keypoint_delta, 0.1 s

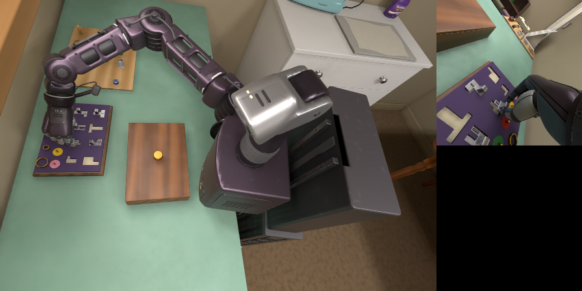R -290 640 300, -17 99 -2, 9 0 -100, 1, tips 12 29 104, 13 49 106, 5 37 60, -8 34 53, -18 33 48. Base. Camera 1490, 20 87 45, 97 -23 0

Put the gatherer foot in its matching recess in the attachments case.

R501504500498499497498499505t500504499i500497499m500500500r500500501l500500500 B500500500
